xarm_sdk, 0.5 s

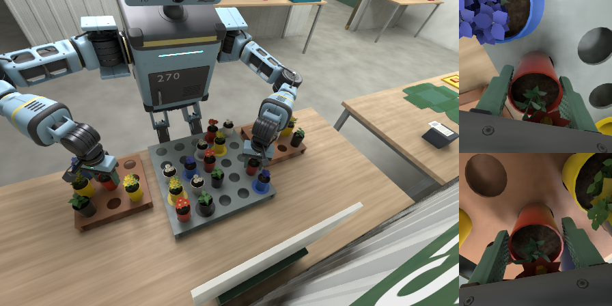R 396 -375 42, 0 1 -100, -56 -83 0, 59. L 542 153 43, 0 0 -100, -56 -83 0, 50. Base. Camera 923 -218 708, -55 35 -76, 44 89 10
right.set_servo_cartesian([396.1, -374.8, 42.4, -179.7, 0.1, -34.2])
right.set_gripper_position(454)
left.set_servo_cartesian([541.6, 153.1, 42.7, 179.9, 0.1, -34.0])
left.set_gripper_position(384)
base.move(0.0, 0.0, 0.0)

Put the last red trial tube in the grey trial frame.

right.set_servo_cartesian([396.0, -374.8, 42.9, -179.7, 0.1, -34.2])
right.set_gripper_position(375)
left.set_gripper_position(516)
